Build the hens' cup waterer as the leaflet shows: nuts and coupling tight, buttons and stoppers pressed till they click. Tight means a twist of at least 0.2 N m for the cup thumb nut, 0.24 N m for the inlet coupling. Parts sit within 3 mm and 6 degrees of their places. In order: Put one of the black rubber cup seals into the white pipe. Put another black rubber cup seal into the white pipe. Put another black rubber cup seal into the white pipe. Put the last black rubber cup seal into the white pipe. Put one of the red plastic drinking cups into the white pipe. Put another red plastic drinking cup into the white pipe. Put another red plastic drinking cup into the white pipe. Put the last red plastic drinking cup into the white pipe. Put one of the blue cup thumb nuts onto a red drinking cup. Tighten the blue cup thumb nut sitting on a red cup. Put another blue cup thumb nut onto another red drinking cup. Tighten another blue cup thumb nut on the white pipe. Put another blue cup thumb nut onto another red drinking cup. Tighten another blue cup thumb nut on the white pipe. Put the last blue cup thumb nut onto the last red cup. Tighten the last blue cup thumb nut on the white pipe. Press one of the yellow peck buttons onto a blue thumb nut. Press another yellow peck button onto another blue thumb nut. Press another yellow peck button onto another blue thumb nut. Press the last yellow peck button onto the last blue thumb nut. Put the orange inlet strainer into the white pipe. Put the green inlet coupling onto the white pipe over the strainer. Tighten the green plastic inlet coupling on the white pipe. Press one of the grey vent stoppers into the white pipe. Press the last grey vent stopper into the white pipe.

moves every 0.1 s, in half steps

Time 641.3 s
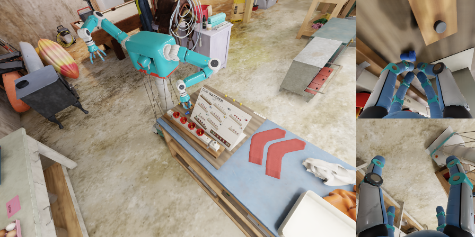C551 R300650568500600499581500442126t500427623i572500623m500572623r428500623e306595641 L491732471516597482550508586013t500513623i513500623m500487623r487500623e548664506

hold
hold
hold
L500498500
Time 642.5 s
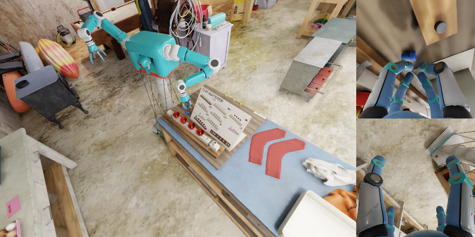C551 R300650568500600499581499442126t500427623i572500623m500572623r428500623e306595641 L490732471514598484549507587020t500517623i516500623m500484623r484500623e548663506

L504484494513482521500t500510500e511494526
L506490492517476527500e511504534
L506500492515480523500e505512526
L504510496511488514500
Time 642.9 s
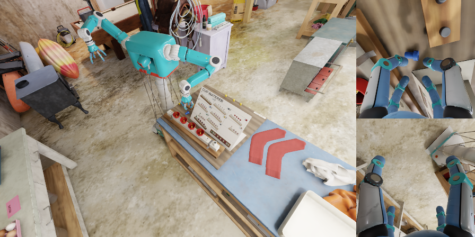C551 R300650569500600499581499442126t500427623i572500623m500572623r428500623e306595641 L491730469499600496534505594040t500527623i527500623m500473623r473500623e550663512

L500508498504494506500
L500500498500498502500
hold
hold
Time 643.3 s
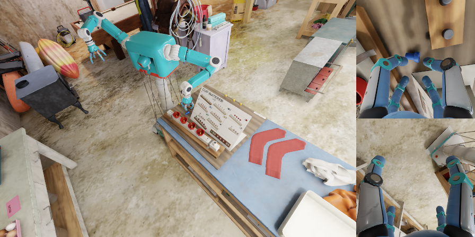C551 R300650568500600499581499442126t500427623i572500623m500572623r428500623e306595641 L491731469496600497531504595041t500527623i527500623m500473623r473500623e550664513

hold
L502500500
L502512500
L500526500
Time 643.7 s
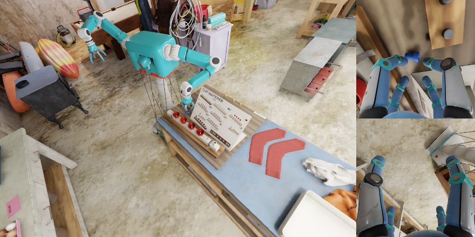C551 R300650568500600499581499442126t500427623i572500623m500572623r428500623e306595641 L491733469496600497531504595041t500527623i527500623m500473623r473500623e550665513

L500534500
L500538500
L500538500
L498536500
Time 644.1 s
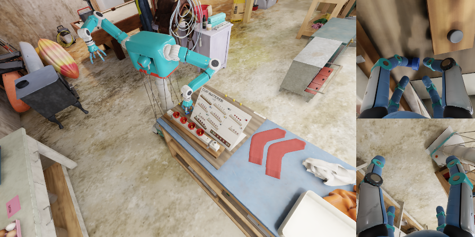C551 R300650568500600499581499442126t500427623i572500623m500572623r428500623e306595641 L491740469496600497531504595041t500527623i527500623m500473623r473500623e548669513

L500534500
L500530500e492524506
L500516500
hold
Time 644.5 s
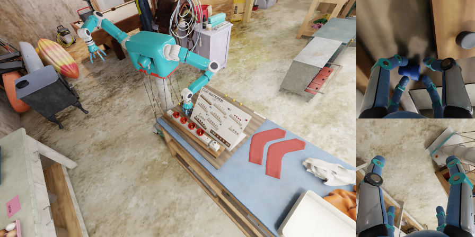C551 R300650568500600499581499442126t500427623i572500623m500572623r428500623e306595641 L491748469496600497531504595041t500527623i527500623m500473623r473500623e547673514

hold
Lt500495500i496500500m500504500r504500500
Lt500488500i488500500m500511500r512500500
Lt500488500m500511500r512500500
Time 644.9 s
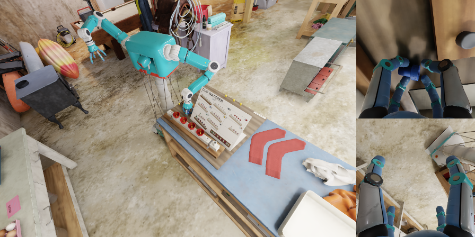C551 R300650568500600499581499442126t500427623i572500623m500572623r428500623e306595641 L491747469496600497531504595029t500520624i522500623m500478623r478500624e547673514

Lt500489500i488500500m500512500r512500500
Lt500498500i494500500m500501500r506500500
Lt500497499i497500499m500504499r502500499
Lt500494496i492500495m500509495r506500496
Lt500492496i490500494m500512494r508500495
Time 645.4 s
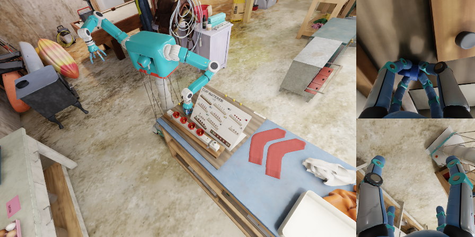C551 R300650568500600499581499442126t500427623i572500623m500572623r428500623e306595641 L491747469496600497531504595022t500515623i518500624m500481624r485500623e547673514

hold
Lm500511496
Lm500510496r505500498
L500488500t500495498
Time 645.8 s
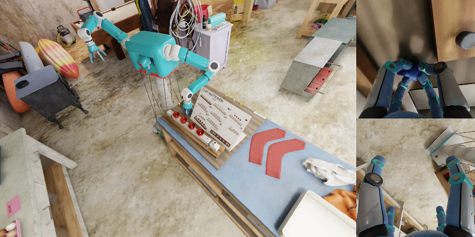C551 R300650568500600499581499442126t500427623i572500623m500572623r428500623e306595641 L491747469496600497531504595021t500515623i517500623m500481624r486500622e547673514

L500476500
L500470502
L500468502
L502470500
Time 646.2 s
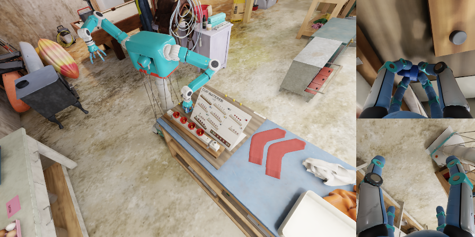C551 R300650568500600499581499442126t500427623i572500623m500572623r428500623e306595641 L491741469496600497531504595021t500515623i517500623m500481623r486500622e548670513

L502474500
L500484502
hold
L500498500i490499496m501511495r505499498
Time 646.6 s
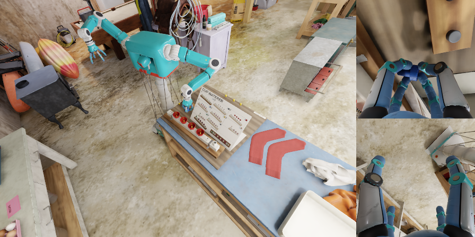C551 R300650568500600499581500442126t500427623i572500623m500572623r428500623e306595641 L491739469496600497531504595021t500515623i517500623m500481623r486500622e549668513

Li490499496m501511495r504499498
L498496502i490499496m501511495r504499498
L489482514i490499496m502511496r504499498
L475464525i490499496m502511496r504499499
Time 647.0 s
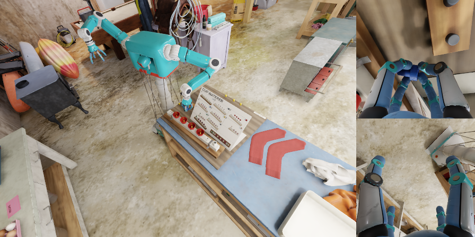C551 R300650568500600499581500442126t500427623i572500623m500572623r428500623e306595641 L489736471496600497531504595021t500515623i517500623m500481623r486500622e549667513

L463438514502500498500i490499496m502511496r504499499e495492474
L456416494i490499495m502511495r504499498e486486451
L453408478502500498500i490499496m502511495r505499498e479478433
L453410468502500498500i490499496m502511495r504499498e473472423
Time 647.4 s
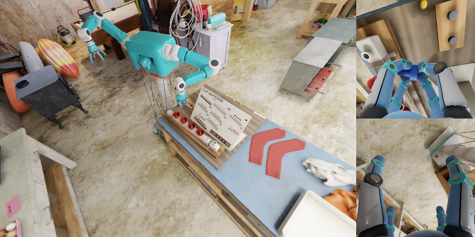C551 R300650568500600499581500442126t500427623i572500623m500572623r428500623e306595641 L480719469498600498531502595021t500515623i517500623m500481623r486500623e546664503

L446416458502500498500i491499496m502511495r504499498e460476414
L438428452502500498500i491499495m502511495r504499498
L430450451502500498500i490499495m502511495r504498498
L426470451500500498500i491498496m502511495r504498498
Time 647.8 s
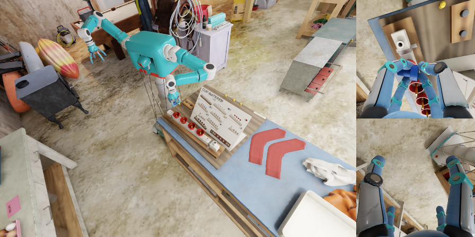C551 R300650568500600499581499442126t500427623i572500623m500572623r428500623e306595641 L465706458500600500531500595021t500515623i517500623m500481623r486500623e535659484

L434484459500500498500i491498496m502511495r504498498
L449494470i491498496m502511495r504498498e450508454
L469498483i491498496m502511495r503498498e471496473
L488498494i491498496m502511495r503498498
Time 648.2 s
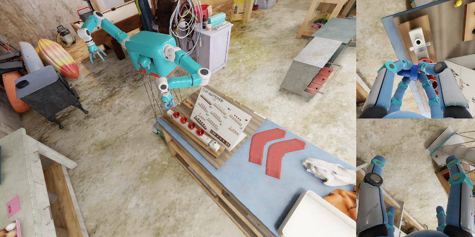C551 R300650568500600499581499442126t500427623i572500623m500572623r428500623e306595641 L456705452501600500531500595021t500515623i517500623m500481623r486500622e524661473

Li491498496m502511495r503498498
Li491498496m502511495r503498499
Li491498496m502511495r503498499
Li491498496m502511495r503498499 B494500506
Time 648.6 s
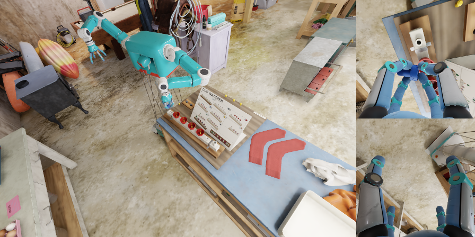C551 R300650568500600499581499442126t500427623i572500623m500572623r428500623e306595641 L456705453500600500531500595021t500515623i517500623m500481623r485500622e524661473

Li490498496m502511495r503498499 B482500518
L506496506i490498496m502511495r503498499 B468499534
R508494510 Li491498496m502511495r503498499 B456499547
L506496508i491498496m502511495r503498499 B447500556
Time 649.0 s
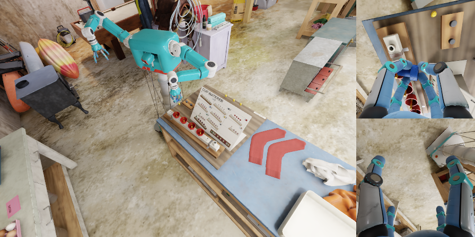C551 R309650572500600499586500449126t500427623i572500623m500572623r428500623e308595644 L475705471500600500523500597021t500515623i517500623m500481623r485500622e538661493

Li491498496m502511495r503498499 B444500564
L500498500i490498496m502511495r503498499 B444500571
R500498498 Li490498496m502511495r503498499 B448500569
Li491498496m502511495r503498499 B456501562
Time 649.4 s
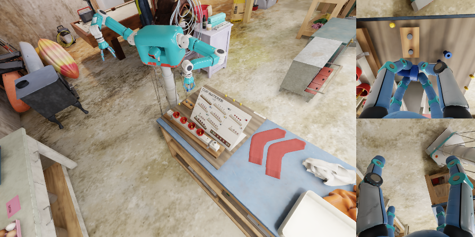C551 R321650576500600499592500460126t500427623i572500623m500572623r428500623e312595648 L499705496500600500510500599021t500515623i517500623m500481623r485500623e561661531

Li491498496m502511495r503498499 B468502553
R498500494 Li491498496m502511495r503498499 B482502540
L498500492i490498496m502511495r503498499
Li490498496m502511495r503498499
